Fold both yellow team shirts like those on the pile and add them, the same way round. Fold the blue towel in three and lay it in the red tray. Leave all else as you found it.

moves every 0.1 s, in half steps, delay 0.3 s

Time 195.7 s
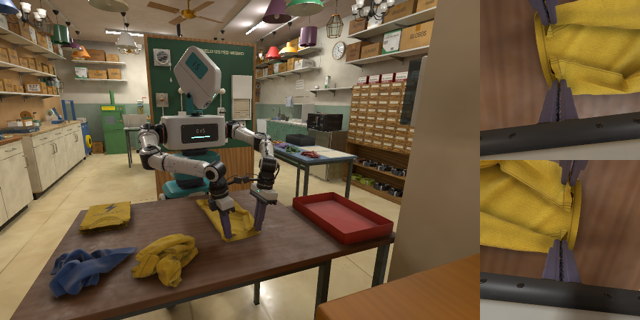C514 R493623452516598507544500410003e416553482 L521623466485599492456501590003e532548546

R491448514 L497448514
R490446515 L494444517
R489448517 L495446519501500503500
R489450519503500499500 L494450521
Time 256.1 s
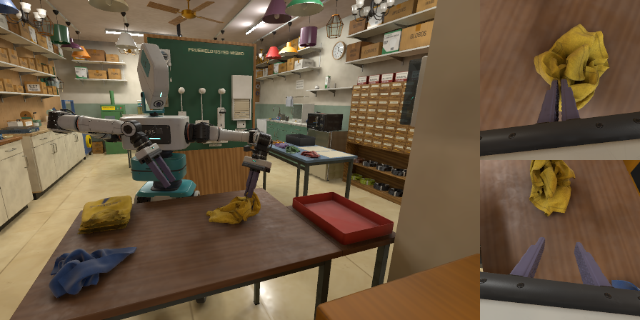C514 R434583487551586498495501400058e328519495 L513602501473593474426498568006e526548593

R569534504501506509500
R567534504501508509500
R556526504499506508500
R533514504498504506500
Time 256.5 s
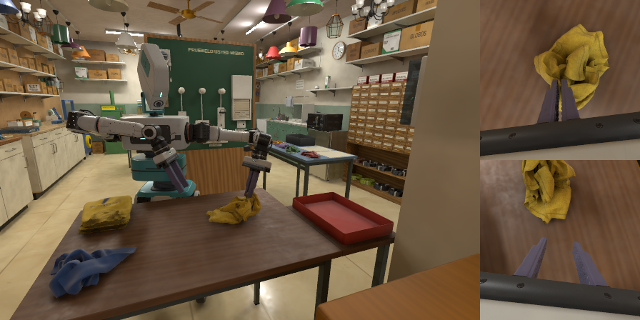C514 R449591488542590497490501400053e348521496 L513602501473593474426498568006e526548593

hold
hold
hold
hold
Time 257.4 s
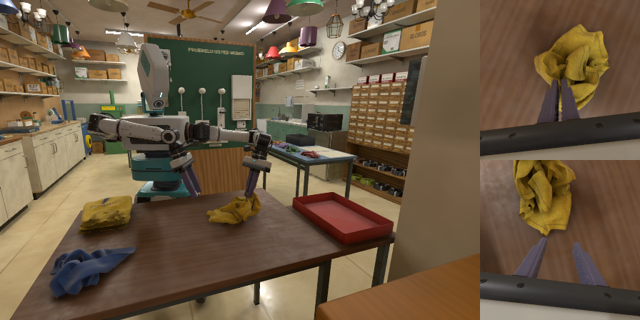C514 R458595488538593495486500401053e359522499 L513602501473593474426498568006e526548593

R493500495 L495500492500502500500 B500500510
R491500495500502500500 L492500488500504500500 B500500511
R488500491500504500500 L490500486500504500500 B500500513
R485500488500506500500 L487500482500504500500 B500500515
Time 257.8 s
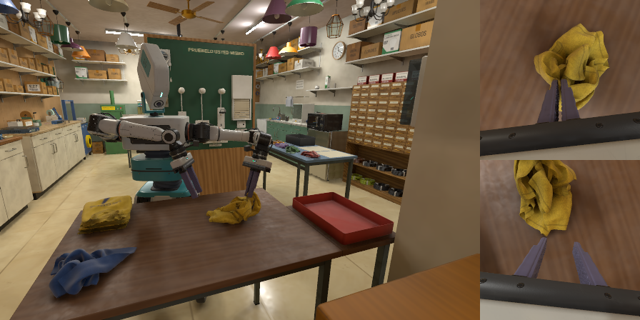C514 R459595489538593495487500401053e360522498 L513602502474593473426498567006e526548594

R485500488500506500500 L486500480500504500500 B500500517
R483500487500504500500 L484500475500506500500 B500500518
R480500486500506500500 L483500472500506500500 B500500520
R477500483500508500500e481490495 L481498470498508499500 B500500521
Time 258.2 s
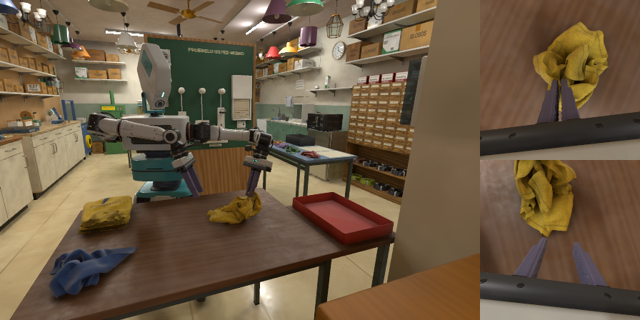C514 R460595490538593496488500401053e361522495 L514602503474593473425498566006e527546596

R477500483500508500500e478486496 L480498469498508499500 B500500522
R473500481502508501500 L478500466500508500500 B500500522
R471500481502508501500 L475500463500508500500 B500500523
R472500479500508500500 L475500463500508500500 B500500523
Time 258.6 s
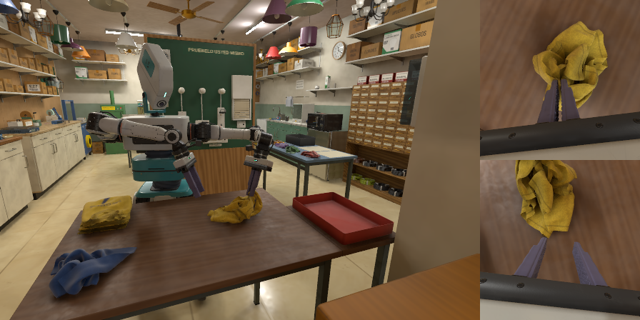C514 R461595490538592496489500401053e362520492 L515602505474593472424498565006e528544598

R472500479500508500500 L475500463500510500500 B500500524
R470500478500510500500 L475500463500510500500 B500500524
R470500478500510500500 L474500460500508500500 B500500524
R469500480500508500500 L474500460498508499500 B500500523
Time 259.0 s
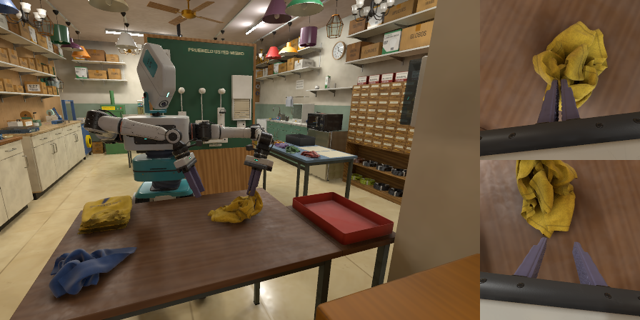C514 R462595491538592497490501400053e363518488 L516602505474593473424498565006e529541599

R470500478500508500500 L474498460498510499500 B500500523
R472500479499510502500 L476498461500510500500 B500500522
R472500479499510502500 L476500461500510500500 B500500521
R472500479500508500500 L475500463500508500500 B500500520
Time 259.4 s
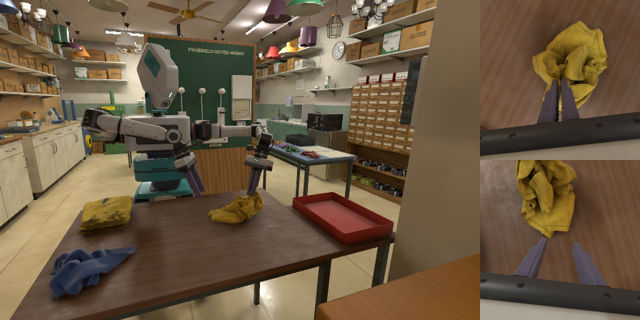C514 R462595491538592497490501400053e363517485 L516603505475593472424498564006e530539599

R473500481500508500500 L477500464500508500500 B500500519
R475500482500508500500 L478500466500508500500 B500500517
R477500483500508500500 L480500469498508499500e501486468 B500500516
R478500483500506500500 L481500471498506499500 B500500514
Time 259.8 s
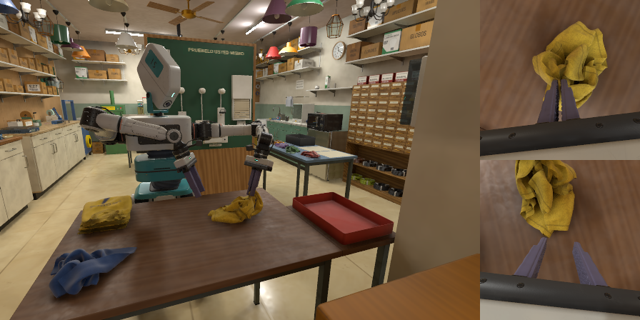C514 R461595491538592497490501401053e364515481 L515602505474593473424498565006e530537598

R480500484500506500500 L484498475500506500500 B500500512
R482500487502506501500 L485500477500506500500 B500500510
R483500487502506501500 L487500478500504500500 B500500508
R486500491499504502500 L487500482500504500500 B500500506
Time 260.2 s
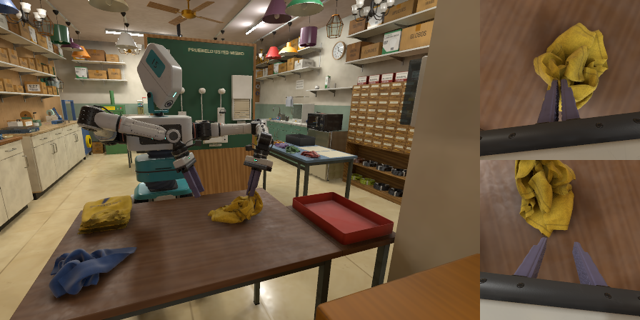C514 R461595490538592496489500401053e363514478 L515602504474593472425499566006e530534597

R490500492 L490500486500504500500 B500500504
R491500495500502500500 L493500489
R491502495 L493500489500502500500 B500500501
R493500495500502500500 L495500492 B500500502
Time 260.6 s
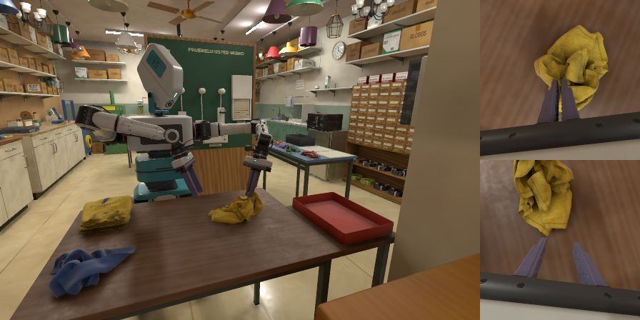C514 R460595489538593496488501401053e363514477 L514602502474593473425498567006e530534595

R495500496500502500500 L496500494500502500500 B500500504
R496500499500502500500 L496500494 B500500505
R495500496500502500500 L496500494500502500500 B500500506
R494500493500502500500 L495500492 B500500507
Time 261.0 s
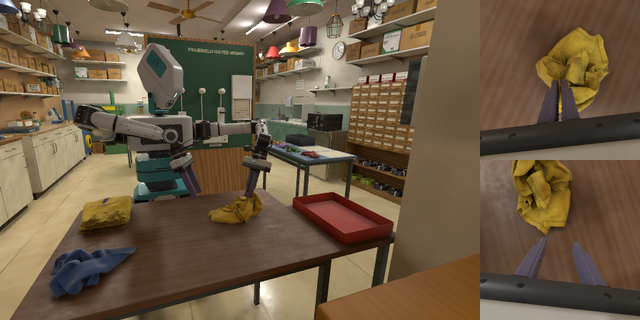C514 R459595488538593496487501401053e362514476 L513602501474593473426498567006e530533594

R491500495500502500500 L493500489500504500500 B500500509
R489500494500504500500 L492498488 B500500511
R490500492 L490498486500504500500 B500500512
R488500491500504500500 L489500483498504499500 B500500513
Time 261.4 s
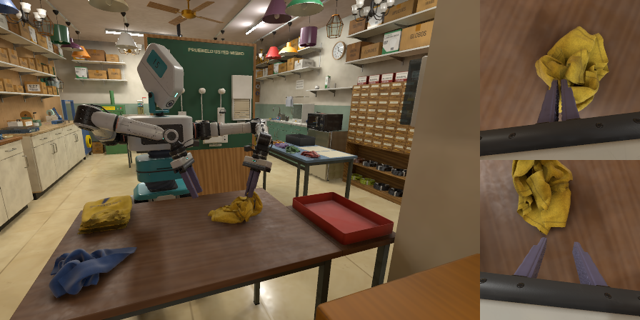C514 R459595489538592496487501401053e363514475 L513603502474593473425498567006e530533594

R485500490500504500500 L488502481500504500500 B500500513
R483500487500506500500 L484500479500506500500 B500500514
R483500487500506500500 L483498477500506500500 B500500515
R482500487500506500500e485488501 L485500477500506500500 B500500517
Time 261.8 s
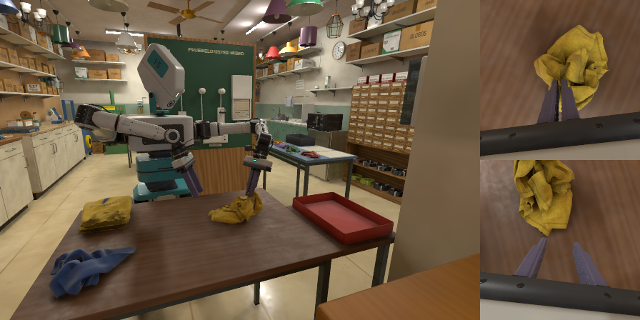C514 R460595490538592496488501401053e364513474 L514602503474593473425498566006e529533596

R482500487500506500500e483490500 L485500477500506500500 B500500517
R482500487500506500500 L484500475498506499500e497488473 B500500517
R478500483499506502500 L481500471498506499500e497492467 B500500517
R477500483499506502500 L481498470500506500500e497498467 B500500518
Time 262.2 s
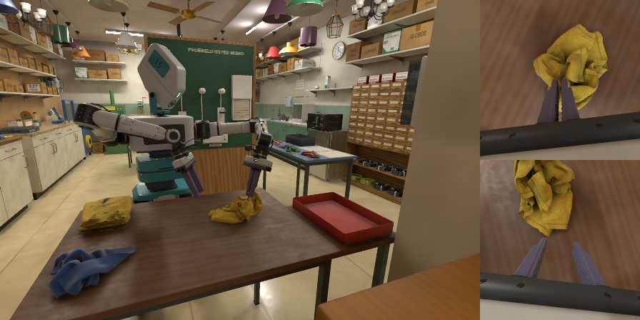C514 R461595490538592496489501401053e366511472 L515602504474593473425498566006e528532597

R478500485500506500500 L483502472500506500500e497496469 B500500518
R478500485500508500500 L481500471500508500500e496494471 B500500518
R478500485500508500500 L481498470500508500500 B500500517
R478500483500506500500 L481500470500506500500 B500500516
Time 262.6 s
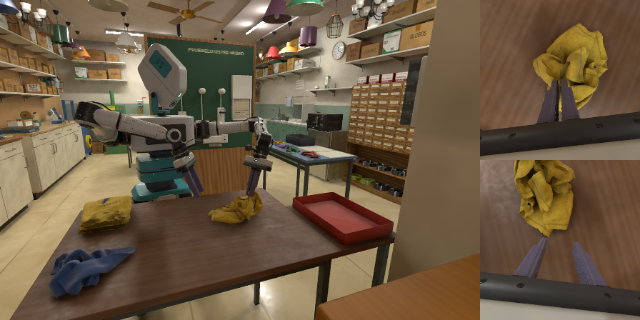C514 R461595490538593496489500401053e367511470 L515602504474593473424498565006e527531597

R478500483500506500500 L481500471500506500500 B500500516
R478500483500506500500 L480500473500506500500 B500500516
R480500486500506500500 L482500474500506500500 B500500515
R480500486500506500500 L484500475500506500500 B500500514
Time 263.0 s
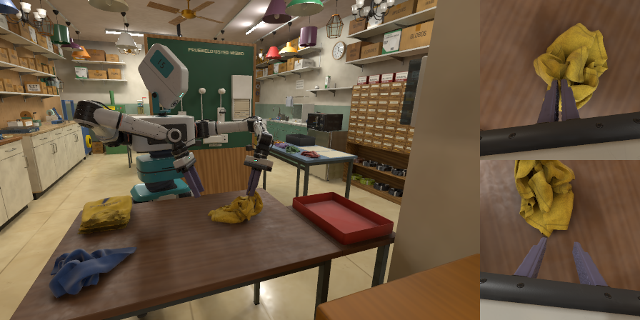C514 R461595490538592497489501401053e368510467 L515603504474593473424498565006e525530596

R480500486500506500500 L484500475498506499500 B500500513
R482500487499506502500 L485500477498506499500 B500500512
R483500487499506502500 L485500477500506500500 B500500511
R485500488500506500500 L486500480500504500500 B500500510
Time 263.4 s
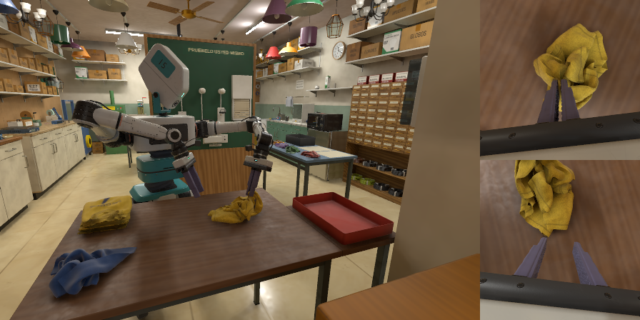C514 R461595490538592496489501401053e368510465 L515602504474593473424498566006e524531596

R486500491 L488500481500504500500 B500500508
R488500491500504500500 L489500483500504500500 B500500507
R490500492 L490500486500504500500 B500500505
R491500495 L492500488 B500500504
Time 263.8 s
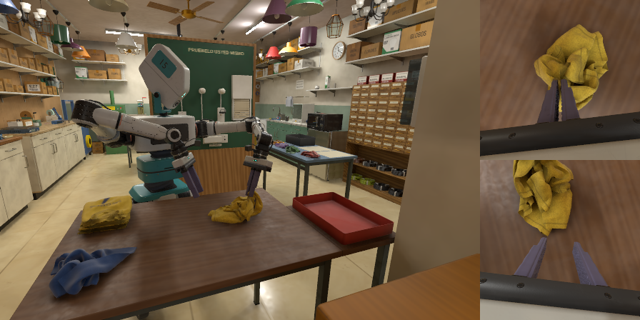C514 R460595489538592496488500401053e369510464 L514603503474593473425498566006e523531595

R491500495500502500500 L493498489500502500500
R493500495 L496498492500502500500e496490492
R495500496500502500500 L498500495e498494495
L497500497e500502496
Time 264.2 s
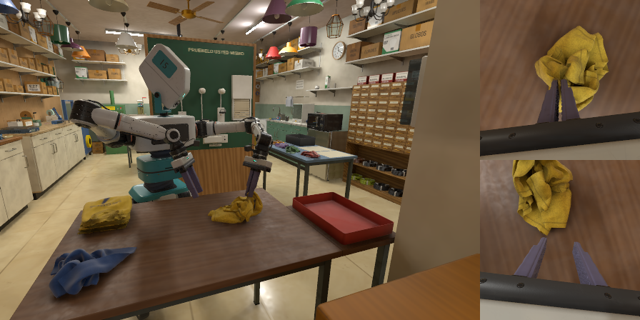C514 R459595489538592496488500401053e368510463 L513603502474593473426498567006e522531594

L498502499500502500500e500500496
Le499496502
hold
hold
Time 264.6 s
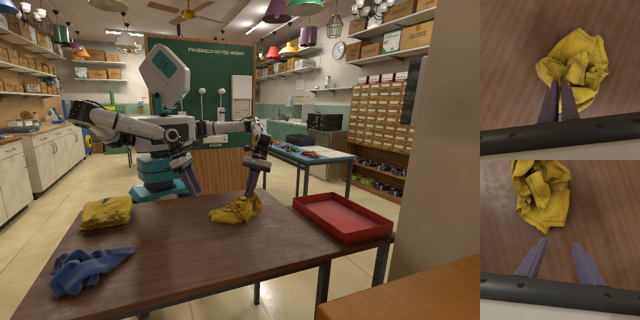C514 R458595488538592495486500401053e367510463 L513602501473593474426498567006e521531592

hold
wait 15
R504502500510498502495
R512506496519498505493
R523512489525498507500
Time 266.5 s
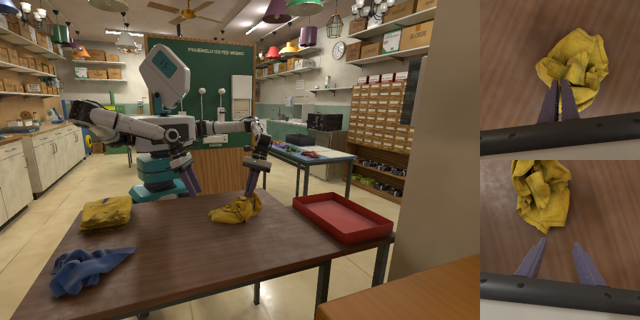C514 R458595488538592495486500401053e367510463 L513603501473593473426498568006e521530593

R531516486525498507497
R537518482523498507500
R541522477523498507500
R545524476524498505500
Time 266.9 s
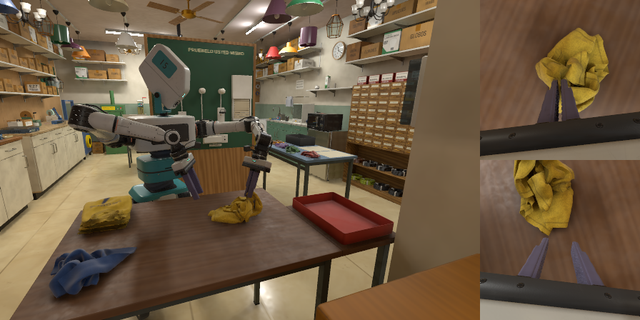C514 R462597487534594509487514402044e370517461 L513603501473593474426498568006e521530592

R545526476524498505496
R543528478523498507500
R539528481523498507500
R532528489521498506500
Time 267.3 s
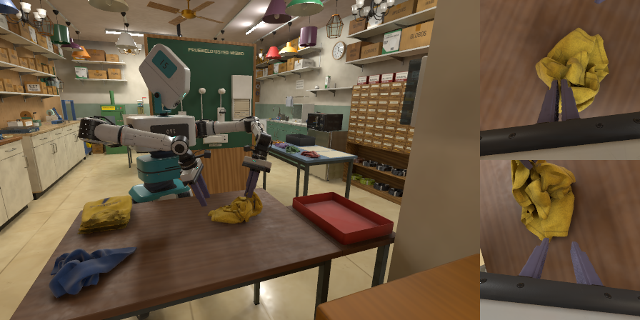C514 R471602482529592527488531406040e379528461 L513603501473593474426498568006e521530592

R523528496519500505500
R512532502512500502500
R507536505504500500497
R503540510
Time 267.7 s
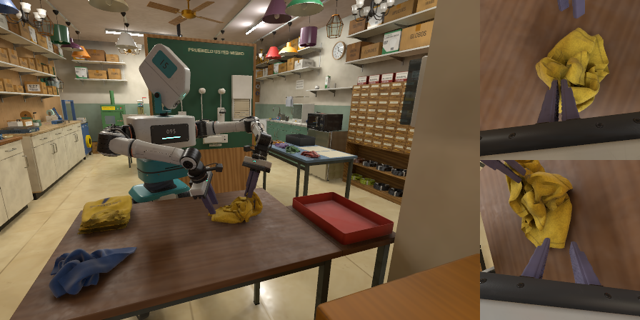C514 R478607479524588542488545412040e389537464 L513603501473593474426498568006e521530592

R502542511
R501534513
R501522515
R500512517
